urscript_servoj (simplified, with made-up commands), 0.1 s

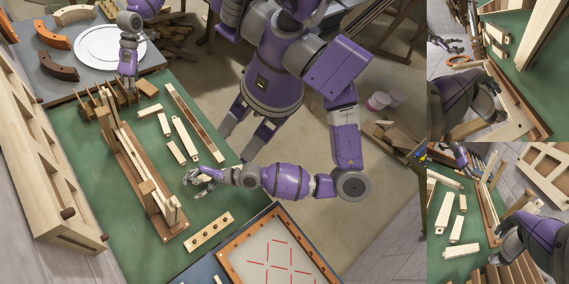R joints 106 98 -111 115 102 -38 -35, 354 -369 183, -1 0 -100, 76 64 0, 46, tips 15 16 124, 24 77 125, 6 77 125, -10 40 66. L joints 49 54 -71 113 22 -17 -45, 454 90 102, 84 -9 -54, 18 98 11, 43, tips 15 -18 124, 23 -76 125, 6 -76 126, -10 -40 66. Torso joints 497. Base. Camera 689 253 927, -45 -26 -85, -70 70 15
right: servoj([1.8532, 1.7154, -1.9336, 2.0081, 1.7816, -0.6613, -0.6085])
right: rq_move(132)
right: set_thumb([0.015, 0.016, 0.124])
right: set_index([0.024, 0.077, 0.125])
right: set_middle([0.006, 0.077, 0.125])
right: set_ring([-0.010, 0.040, 0.066])
left: servoj([0.8470, 0.9458, -1.2323, 1.9714, 0.3891, -0.3030, -0.7823])
left: rq_move(140)
left: set_thumb([0.015, -0.018, 0.124])
left: set_index([0.023, -0.076, 0.125])
left: set_middle([0.006, -0.076, 0.126])
left: set_ring([-0.010, -0.040, 0.066])
set_torso([0.497])
set_base([0.000, 0.000, 0.0000])

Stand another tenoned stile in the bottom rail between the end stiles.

right: rq_move(133)
right: set_ring([-0.010, 0.040, 0.065])
left: servoj([0.9299, 0.9613, -1.3311, 2.0574, 0.5204, -0.4420, -0.7752])
left: set_middle([0.006, -0.076, 0.125])
